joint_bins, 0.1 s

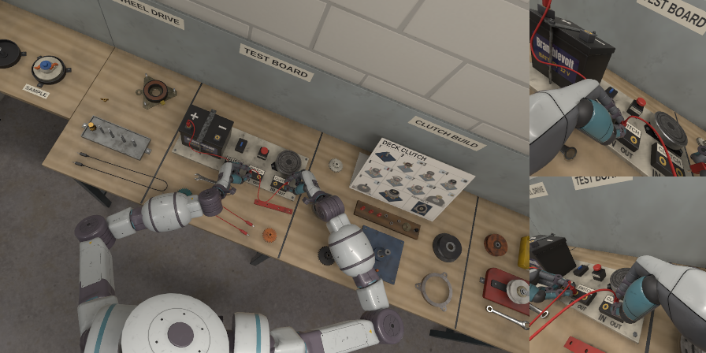R joints 52 73 -32 112 75 -42 48, 698 -342 98, 7 58 -81, 99 -12 1, 0, tips 21 43 153, 24 69 155, 9 56 79. L joints 75 25 -69 109 8 -62 126, 739 -165 60, 29 -77 -57, -92 -39 6, 0, tips 24 -45 153, 29 -70 156, 9 -56 78. Torso joints 451. Base. Camera 224 -48 1585, 31 -12 -94, 7 -99 15

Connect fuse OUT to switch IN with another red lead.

128 128 128 128 128 128 128 0 128 128 128 128 128 128 128 128 128 127 128 128 127 127 129 128 0 128 128 128 128 128 128 128 128 128 128 128 128 128
